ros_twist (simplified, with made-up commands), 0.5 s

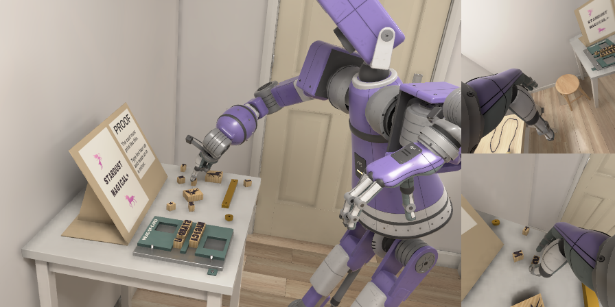R 364 -457 40, 33 -18 -93, -47 -88 0, 19, tips 15 23 124, 15 71 125, 6 43 74, -10 40 66. L 269 359 363, 0 0 -100, -98 17 0, 96, tips 15 12 123, 21 -106 124, 4 -106 125, -13 -107 122. Base. Camera 746 893 747, -32 -86 -40, -94 32 8

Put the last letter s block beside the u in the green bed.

right_twist: {linear: {x: 0.001, y: -0.001, z: -0.026}, angular: {x: 0.00, y: 0.00, z: 0.00}}
right_gripper: {position: 0.012}
right_thumb: {thumb_x: 0.000, thumb_y: 0.007, thumb_z: 0.000}
right_index: {index_x: 0.000, index_y: -0.012, index_z: 0.000}
right_middle: {middle_x: 0.000, middle_y: 0.000, middle_z: 0.000}
right_ring: {ring_x: 0.000, ring_y: 0.000, ring_z: 0.000}
left_twist: {linear: {x: 0.000, y: 0.000, z: 0.000}, angular: {x: 0.00, y: 0.00, z: 0.00}}
left_gripper: {position: 0.096}
left_thumb: {thumb_x: 0.000, thumb_y: 0.000, thumb_z: 0.000}
left_index: {index_x: 0.000, index_y: 0.000, index_z: 0.000}
left_middle: {middle_x: 0.000, middle_y: 0.000, middle_z: 0.000}
left_ring: {ring_x: 0.000, ring_y: 0.000, ring_z: 0.000}
cmd_vel: {linear: {x: 0.000, y: 0.000}, angular: {z: 0.000}}
